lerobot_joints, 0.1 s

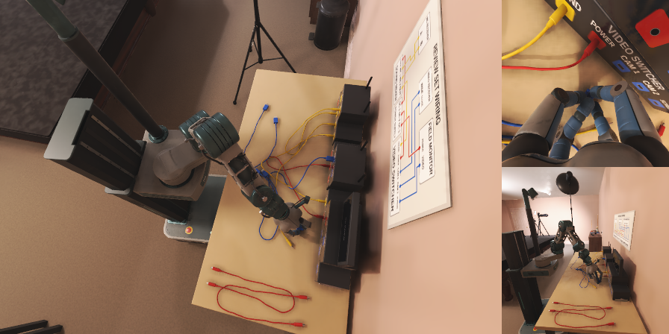R joints -38 81 35 112 -13 12 62, 573 -163 25, 41 -9 -91, -19 -98 1, 16, tips 0 -10 158, 24 0 157, 0 25 166, 8 0 142. Torso joints 572. Base. Camera 506 -336 1064, -13 36 -92, 99 11 -10
{"j1.pos": -37.7, "j2.pos": 81.5, "j3.pos": 34.5, "j4.pos": 112.0, "j5.pos": -12.8, "j6.pos": 11.6, "j7.pos": 62.0, "grip.pos": 10, "thumb_x.pos": 0.0, "thumb_y.pos": -10.5, "thumb_z.pos": 158.0, "index_x.pos": 24.3, "index_y.pos": 0.0, "index_z.pos": 157.2, "middle_x.pos": 0.0, "middle_y.pos": 24.5, "middle_z.pos": 165.8, "ring_x.pos": 7.7, "ring_y.pos": 0.0, "ring_z.pos": 142.3, "t1.pos": 572.3, "forward.pos": 0.0, "left.pos": 0.0, "turn_left.pos": 0.0}

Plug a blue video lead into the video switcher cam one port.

{"j1.pos": -37.5, "j2.pos": 80.9, "j3.pos": 35.5, "j4.pos": 111.7, "j5.pos": -12.9, "j6.pos": 12.0, "j7.pos": 62.4, "grip.pos": 9, "thumb_x.pos": 0.0, "thumb_y.pos": -11.9, "thumb_z.pos": 157.7, "index_x.pos": 24.8, "index_y.pos": 0.0, "index_z.pos": 157.5, "middle_x.pos": 0.0, "middle_y.pos": 21.3, "middle_z.pos": 165.4, "ring_x.pos": 6.7, "ring_y.pos": 0.0, "ring_z.pos": 143.6, "t1.pos": 572.0, "forward.pos": 0.0, "left.pos": 0.0, "turn_left.pos": 0.0}
